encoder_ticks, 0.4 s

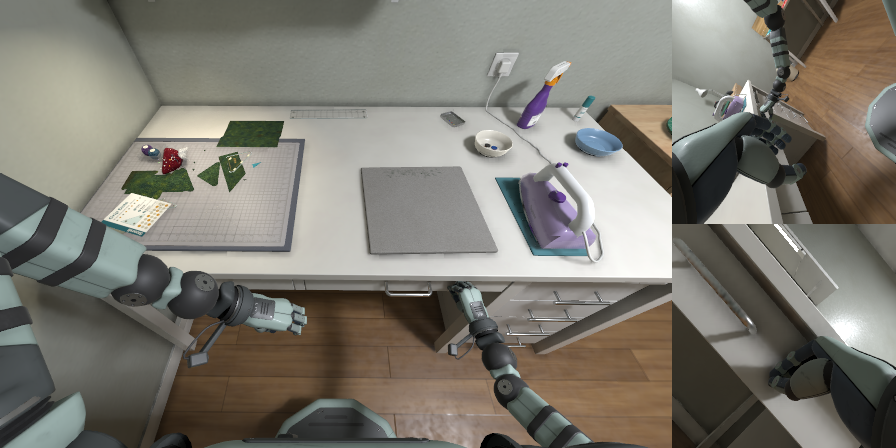R joints 168 137 -29 82 -29 -20 -136, 465 -327 21, 76 12 -64, 63 12 76, 0, tips 13 33 104, 18 40 105, 4 35 102, -10 37 100. L joints 133 27 4 141 -20 1 -110, 299 103 190, 9 -9 -99, 1 100 -9, 33, tips 12 -17 104, 17 -63 105, 3 -62 105, -11 -63 102. Torso joints 746. Base. Head 0 52. Camera 121 -1 753, 62 0 -79, 0 -100 0
3954,3610,1721,2986,1719,1823,504,0,13,33,104,18,40,105,4,35,102,-10,37,100,3562,2353,2098,3650,1820,2061,801,33,12,-17,104,17,-63,105,3,-62,105,-11,-63,102,746,0,0,2048,2049,2639

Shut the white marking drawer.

3956,3613,1720,2982,1718,1820,503,0,13,37,102,18,40,104,3,41,105,-10,42,102,3562,2352,2099,3648,1820,2060,802,34,13,-17,104,17,-62,105,3,-62,105,-10,-62,102,746,0,0,2049,2048,2639
